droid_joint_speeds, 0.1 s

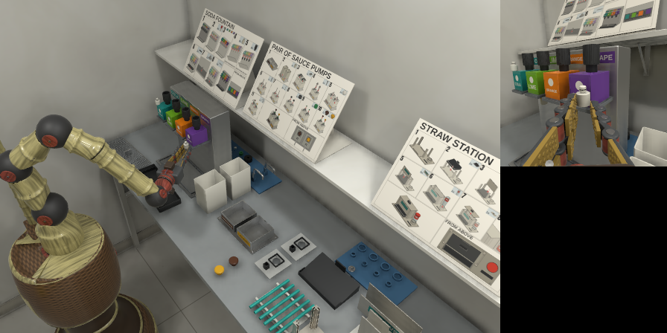R joints 37 -14 56 102 -75 -80 34, 585 -83 284, 82 58 1, 58 -82 0, 19. Torso joints 155. Base. Camera -65 -1351 1398, 47 60 -65, 78 -63 -2

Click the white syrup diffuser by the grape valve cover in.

[-0.51, -0.06, 0.39, 0.24, 1.24, 0.26, -0.76, 0.92, 0.000, 0.000, 0.000, 0.00]
